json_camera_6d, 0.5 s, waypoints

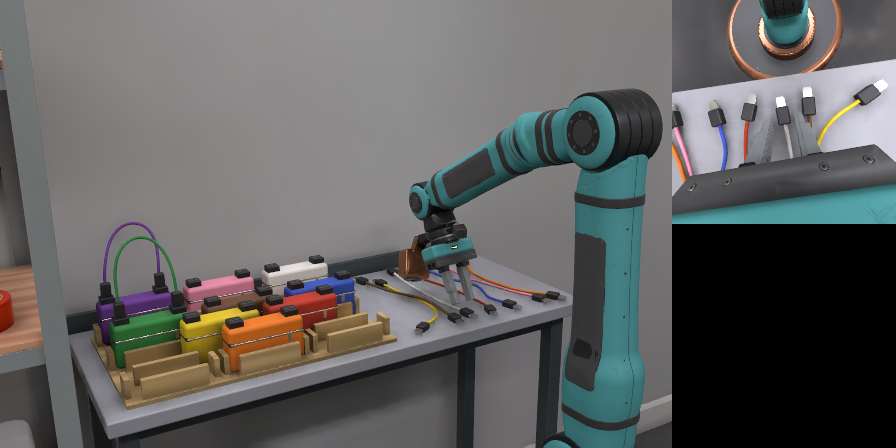R 273 158 1653, 27 95 -13, -84 17 -51, 30. Base. Camera 645, -3 -96 -27
{"arm": {"position": [0.273, 0.158, 1.653], "rotation": [0.468, -0.251, -0.847, -0.841, 0.169, -0.514], "gripper": 0.030}, "base": [0.000, 0.000, 0.000]}

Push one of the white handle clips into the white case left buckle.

{"arm": {"position": [0.280, 0.183, 1.650], "rotation": [0.465, -0.250, -0.849, -0.843, 0.169, -0.511], "gripper": 0.030}, "base": [0.000, 0.000, 0.000]}
